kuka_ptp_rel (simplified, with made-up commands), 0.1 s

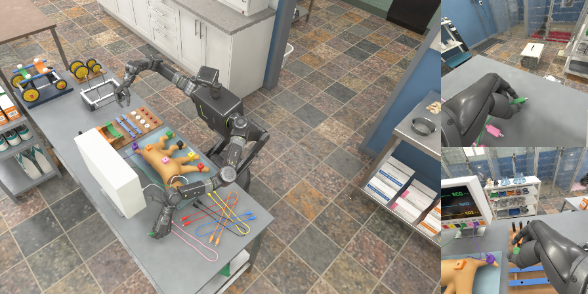R joints 145 80 -100 112 -83 65 -110, 503 -303 252, 23 63 -74, 94 -34 0, 9, tips 14 30 124, 15 64 126, 6 43 74, -10 40 66, -21 39 60. L joints 89 34 -61 54 41 -64 80, 790 344 24, 37 -29 -88, -62 -78 0, 2, tips 15 -35 125, 16 -59 126, 6 -44 74, -10 -40 66, -21 -39 60. Torso joints 151. Base. Camera 1030 993 1446, -47 -45 -76, -73 68 5

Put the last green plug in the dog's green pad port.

L: PTP_REL {A1 0.62, A2 -0.85, A3 -0.26, A4 -0.59, A5 -1.87, A6 -1.86, A7 3.12}
L: GRIP(0.0)
